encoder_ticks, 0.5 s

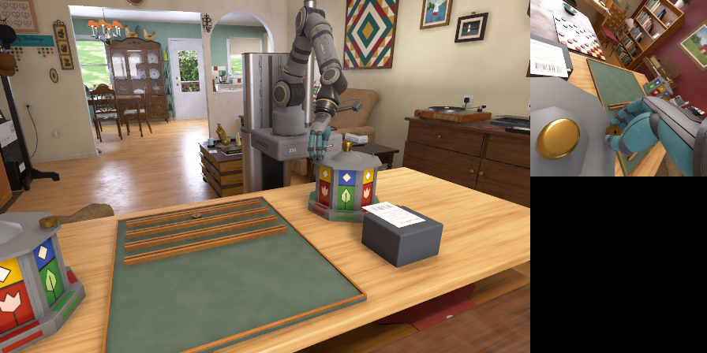R joints -20 18 -30 118 -41 29 86, 476 -122 164, 0 2 -100, 51 -86 -2, 16, tips 15 26 104, 20 53 105, 5 55 105. Torso joints 581. Base. Camera 1178 -589 381, -87 38 -32, 40 92 -2
1815,2257,1709,3386,1582,2381,3031,16,15,26,104,20,53,105,5,55,105,581,0,0,2048

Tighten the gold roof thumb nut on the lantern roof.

1845,2539,1684,2982,1935,2955,3462,1,15,40,99,19,47,103,5,46,101,581,0,0,2048
